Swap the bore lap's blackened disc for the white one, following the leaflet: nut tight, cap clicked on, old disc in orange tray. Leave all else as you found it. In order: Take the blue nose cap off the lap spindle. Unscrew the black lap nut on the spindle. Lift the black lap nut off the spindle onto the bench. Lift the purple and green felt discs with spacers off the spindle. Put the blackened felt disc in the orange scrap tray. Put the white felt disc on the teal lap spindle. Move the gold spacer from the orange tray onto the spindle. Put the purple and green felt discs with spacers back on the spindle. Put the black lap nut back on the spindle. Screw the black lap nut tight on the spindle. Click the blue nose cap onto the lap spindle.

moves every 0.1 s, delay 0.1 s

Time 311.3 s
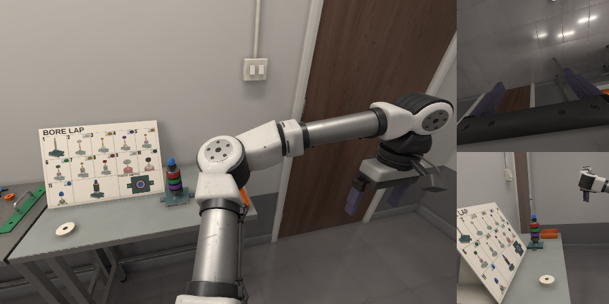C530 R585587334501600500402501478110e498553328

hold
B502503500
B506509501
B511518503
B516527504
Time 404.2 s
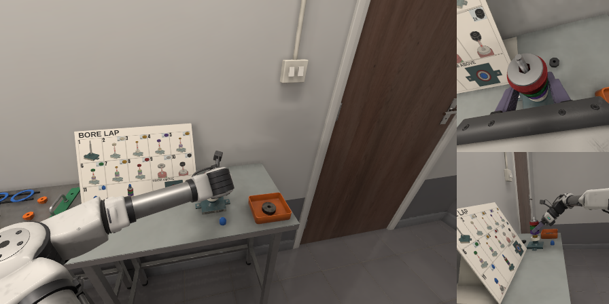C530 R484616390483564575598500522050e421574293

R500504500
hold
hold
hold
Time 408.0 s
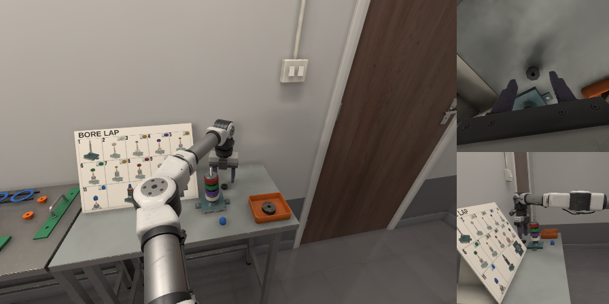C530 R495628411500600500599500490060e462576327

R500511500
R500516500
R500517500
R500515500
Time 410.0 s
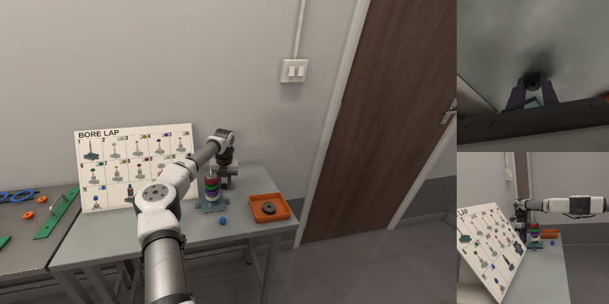C530 R495637411500600500600500491027e462581327

R500472500500482500500
R500460499500474500500
R499452499500467501500
R499450498500464501500
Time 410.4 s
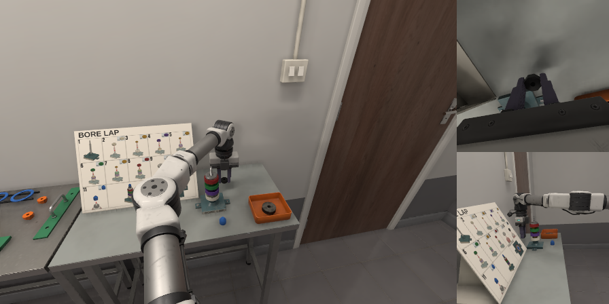C530 R495626411500600500599500516027e462575327

R498451496500463500500
R498454495500462500500
R496458493500462500500
R497462491500462500500
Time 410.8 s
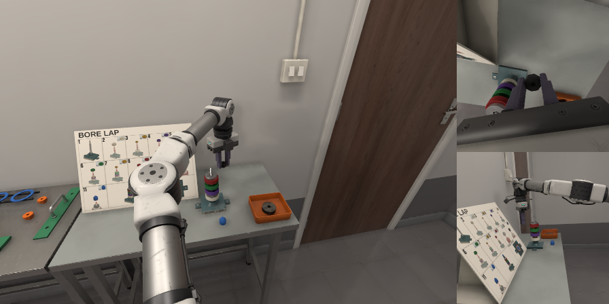C530 R494605409500600500576500565027e465565326

R494467489500462500500
R494472487499463500500e493488492
R492481483499463500500
R490489479499462501500
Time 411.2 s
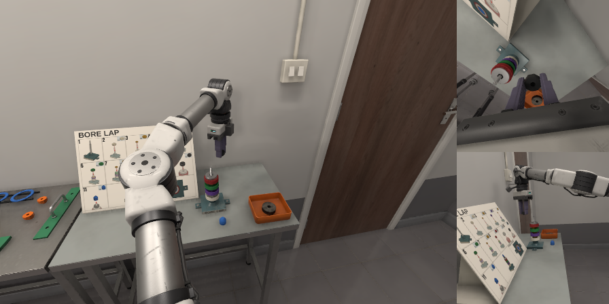C530 R492591405500600500531499595027e463557323

R488495476500462500500
R488498474500462500500
R488501474500463500500
R490504477499466500500
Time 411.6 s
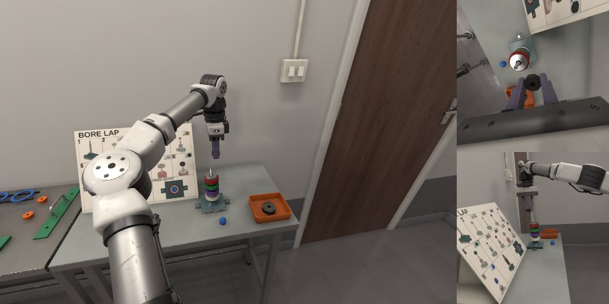C530 R488588395500600501476499597027e452554316

R493508485499475500500
R497509492499486500500
R499507497500494500500
hold
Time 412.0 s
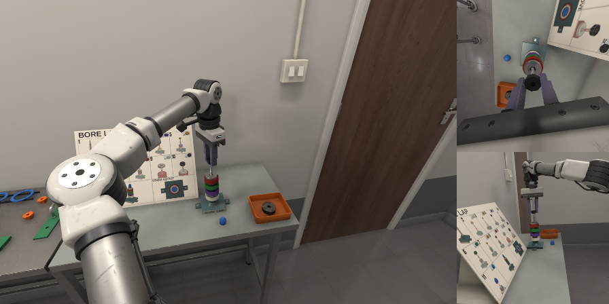C530 R485591388500600500442500582027e444553310

hold
hold
R499503500
R498506500
R498508501
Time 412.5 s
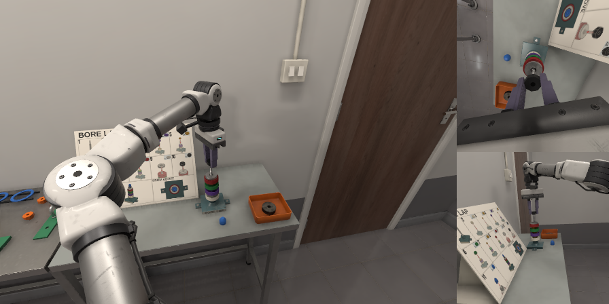C530 R485592388500600500441500581027e444553310

R499508500
R500505500
hold
hold
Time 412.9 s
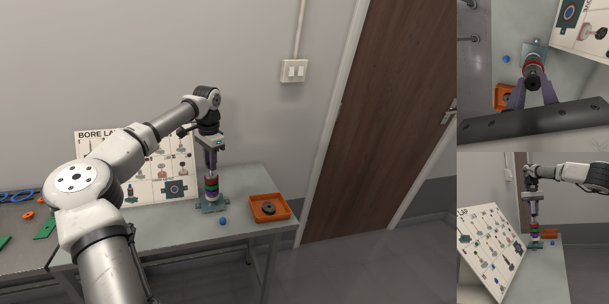C530 R484595388500600500441500581027e443555310

hold
R500504500
R500509500
R500512500
R500511500
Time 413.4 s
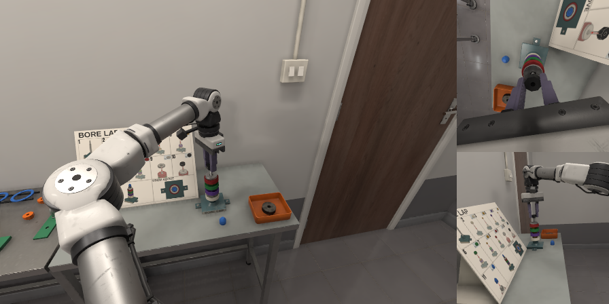C530 R484596388500600500441500581027e442556310

R500509500
R500506500500504500500
R500503500500524500500
R499501500500544499500e498510503
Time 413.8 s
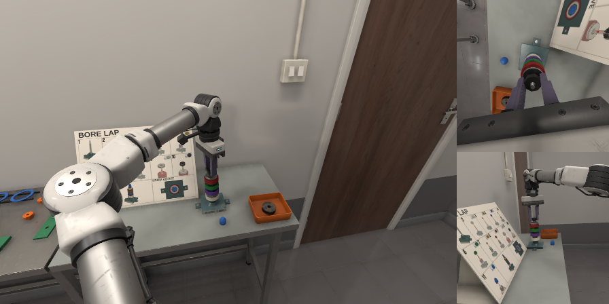C530 R484600388500600500443500582027e442557310

R499501500500555499500
R499501500500557500500
R500501500499557499500
R500501500499557499500
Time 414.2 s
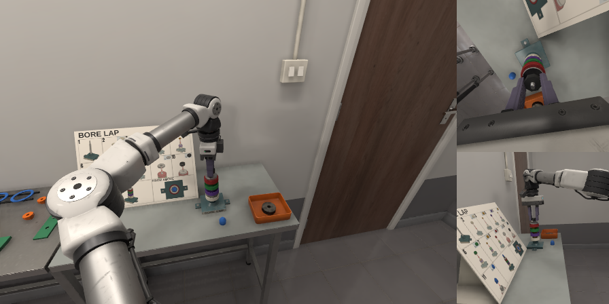C530 R484600388500600501511499599027e441561311

R499501500499557499500
R499501500499557499500e500499499
R499501500499557499500
R499501500499557500500
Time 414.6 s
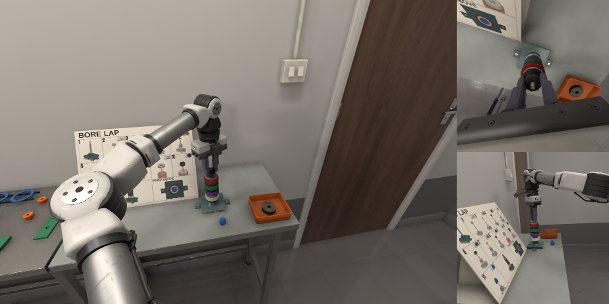C530 R484600388500600501581500558027e441562311

R499501500499557500500
R499501499499557499500
R499501499499557500500e500495498
R499501499499557500500
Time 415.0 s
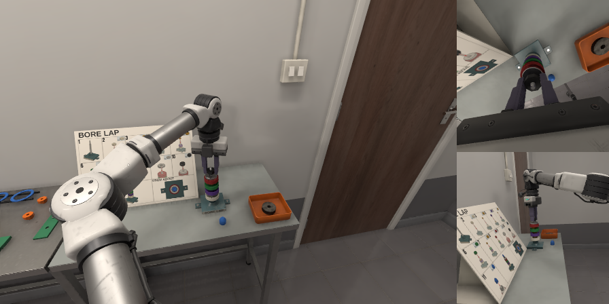C530 R484600388500600501598500479027e441564312

R499501500499557500500
R499501500499557500500
R499501500499557500500
R498501500499557500500e501493499
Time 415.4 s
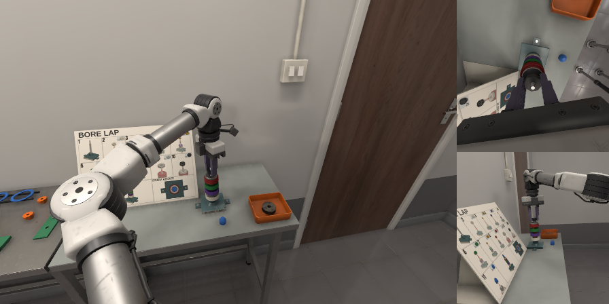C530 R484600388500600501550501413027e441563312

R498501500499557500500
R498501500499557500500
R498501500499557500500
R499501500499557500500
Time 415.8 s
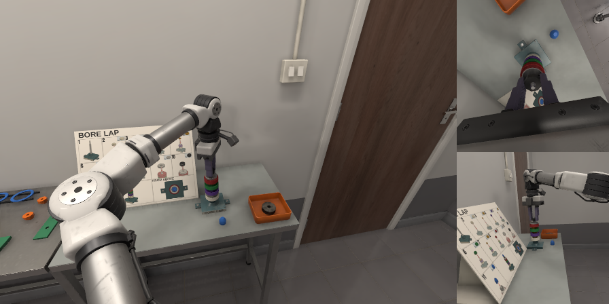C530 R484600388500600501469501405027e441563311

R499501500499557500500e502494500
R498501500499557500500
R498501500499557500500
R499501500499553500500
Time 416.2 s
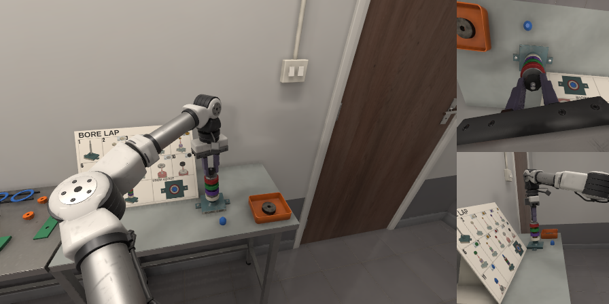C530 R484600388501600501408501460027e441562311

R499501500499533500500
R499501501499513501500
hold
hold
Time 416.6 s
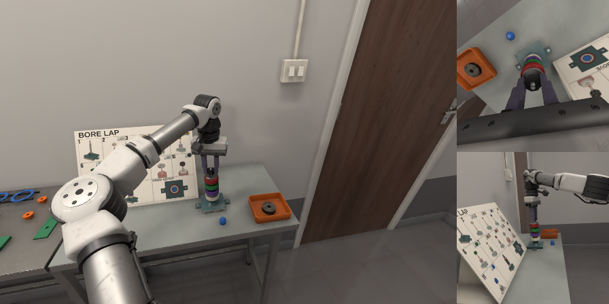C530 R484600388500600500400500510027e441564312

R500500500500500500500
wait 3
R500500500500500500515
R500500500500500500510
hold
hold
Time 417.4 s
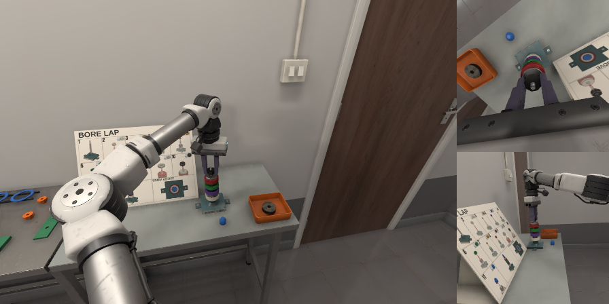C530 R484600388500600500401500511027e441564312

R500500500500498500500
R500501500500481500500
R500501501500461501500
R499500500500449501500
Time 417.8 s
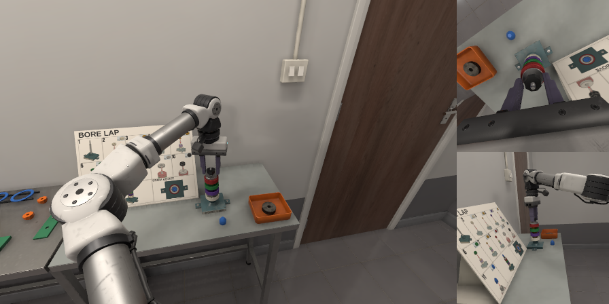C530 R484601388500600500400500500037e441564312

R500499500500447500500
R500499500500446500500
R500500500500446500500
R500501500500447500500
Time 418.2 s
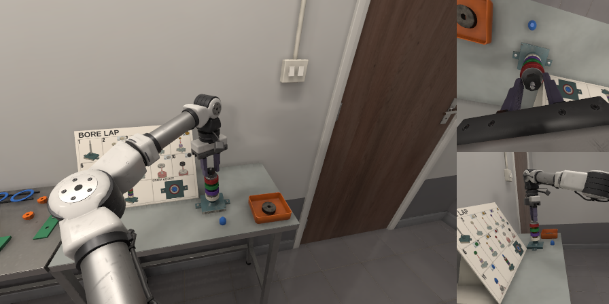C530 R484600388500600500428500431037e441561311

R500500500500447500500
R500500500500446500500
R500500500500446500500
R500500500500447501500
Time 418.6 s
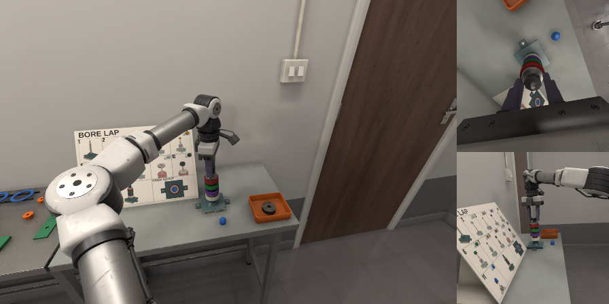C530 R484601388500600500498500400037e441558310

R500499500500447501500
R501499500500447500500
R500500500500446500500
R500500500500446500500
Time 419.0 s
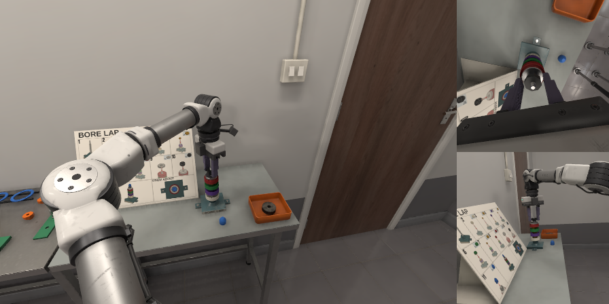C530 R484600388500600500569500427037e442554309

R500500500500446501500
R500500500500447501500e502494498
R500500500500447501500e499502500
R500500500500447500500
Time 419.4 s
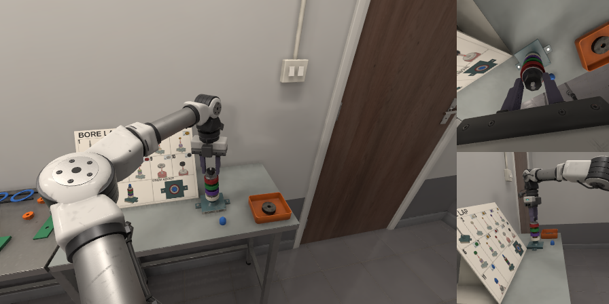C530 R484600388500600500600500498037e443551309

R500500500500446500500
R500500500500446501500e500501500
R501499500500447501500
R500500500500447501500e501498500
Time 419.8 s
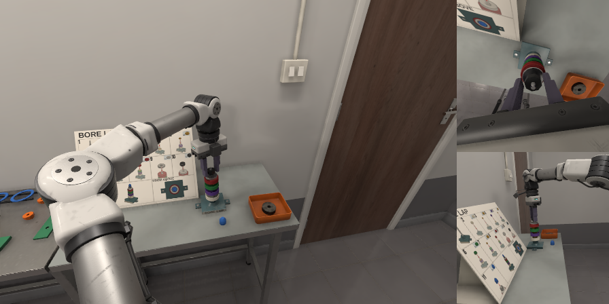C530 R484600388500600500572500569037e443551309

R500499500500446501500e499503501
R500500500500446501500
R500501501500447500500
R500500500500447500500
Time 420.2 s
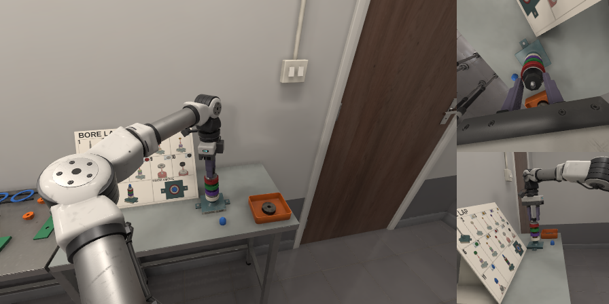C530 R484601388500600500502500600037e443551309

R500499500500448501500
R500500500500464501500
R500500500500485500500
hold
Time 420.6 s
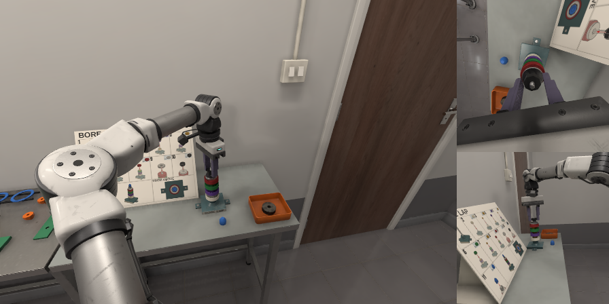C530 R485601388500600500438500579037e445547308

R500500500500500500463
hold
hold
hold
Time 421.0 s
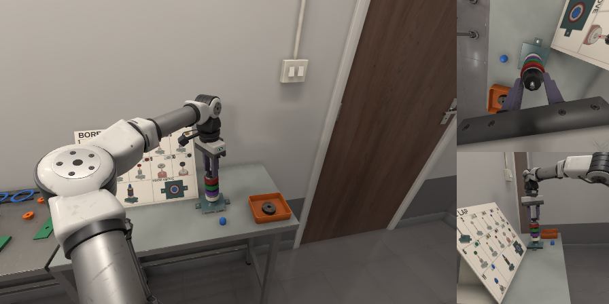C530 R485601388500600500436500577037e445547307

hold
hold
R500500500500501500500
R500500500500519500500
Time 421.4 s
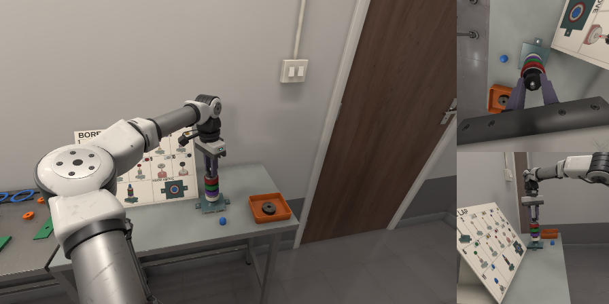C530 R485601388500600500436500577027e445547308

R500500500500541499500
R500500500500554499500
R500500500500556499500
R500500500500557499500e496515504
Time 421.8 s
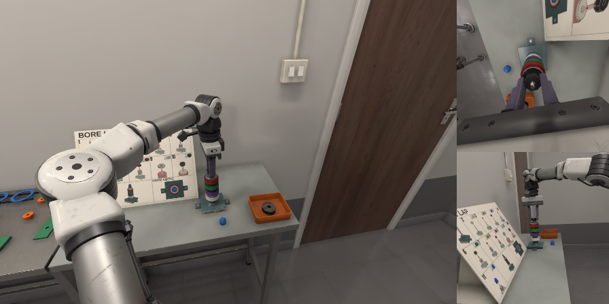C530 R485601388500600500480500598027e444550308

R500500501500557499500
R500500501499557499500
R500500501499557499500
R500500501499557499500
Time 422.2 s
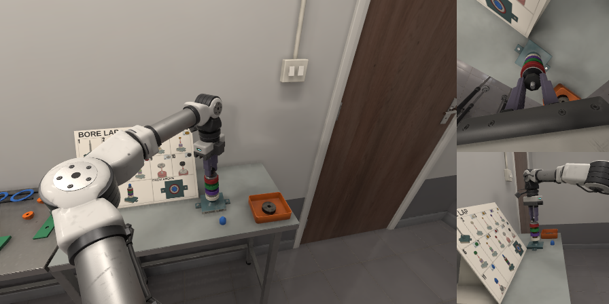C530 R485600388499600500559500580027e442554309

R500500501499557499500
R500500501499557499500
R500500501499557499500
R501500501499557499500
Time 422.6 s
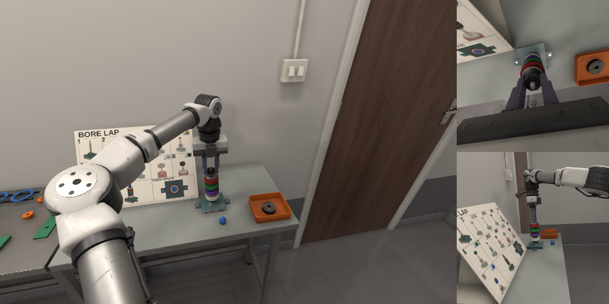C530 R484600388500600500600500510027e442558310

R501500501499557499500
R501500501500557499500
R501500501499557499500
R501500501499557499500
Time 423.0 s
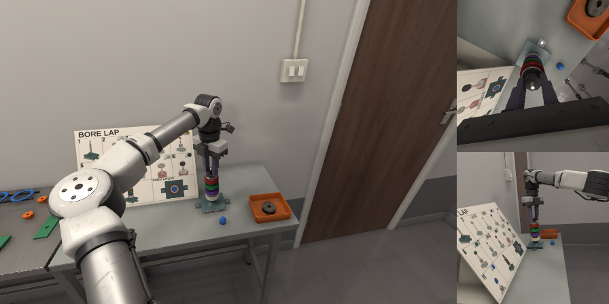C530 R484600388499600500574501433027e441561311

R501500501499557499500e501500501
R501500501499557499500e501495499
R501500501499557499500
R501500501499557499500
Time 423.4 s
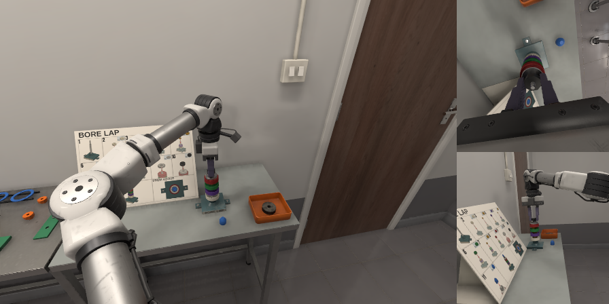C530 R484601388499600501500501400027e441562311

R501500500498558499500
R501500500498558499500e502497501
R501500500499557499500
R501500500499557500500e502498501
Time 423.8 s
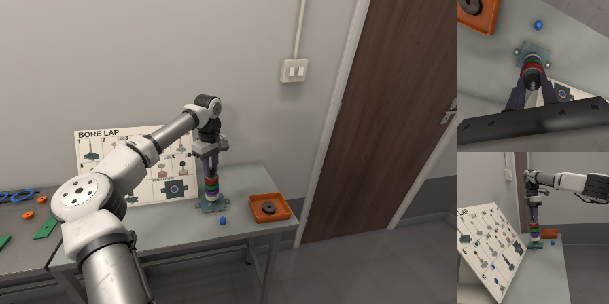C530 R484601388500600501425500433027e441563311

R501500500499556500500
R501500500499538500500
R501500500499516500500
hold
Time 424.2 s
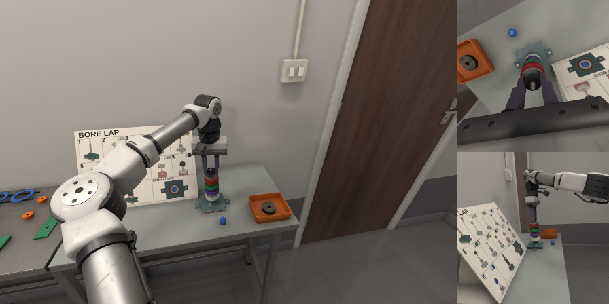C530 R484601388500600501400500500027e441563312

hold
R500500500499500500514
R501500500499500500510
hold
hold
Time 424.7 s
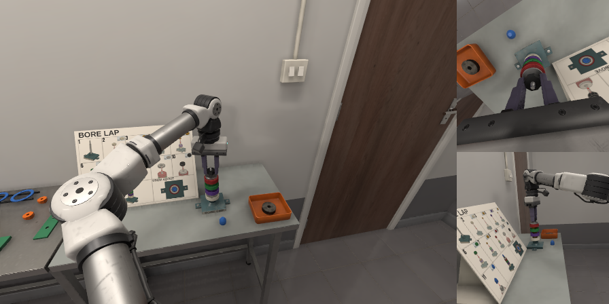C530 R484601388500600501400500504027e441563312

hold
hold
R499500500500498500500
R499500500500482500500
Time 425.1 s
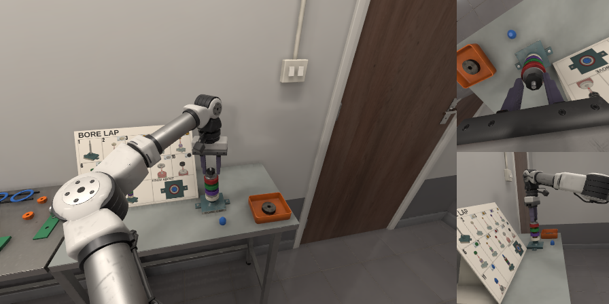C530 R485601388500600500400500503037e441563312

R500500500500461500500
R500500500500449501500
R500500500500447501500
R500500500500447500500
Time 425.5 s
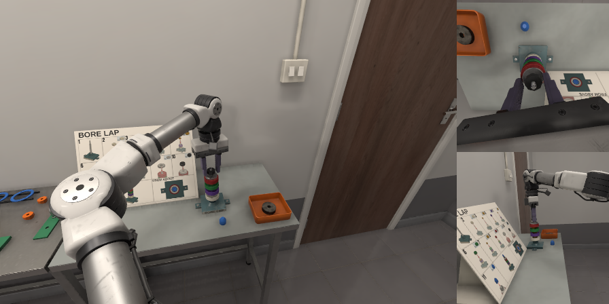C530 R485601388500600500414500449037e441562312

R500500500500446500500
R500500500500446500500
R500500500500446500500
R500500500500447500500
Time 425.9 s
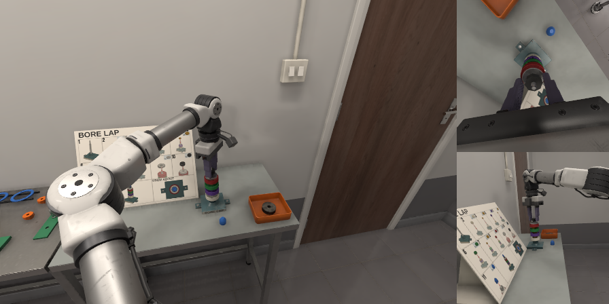C530 R485601388500600500475500403037e442559311

R499500500500447501500
R500500500500446501500
R500500500500446500500
R500499500500447500500
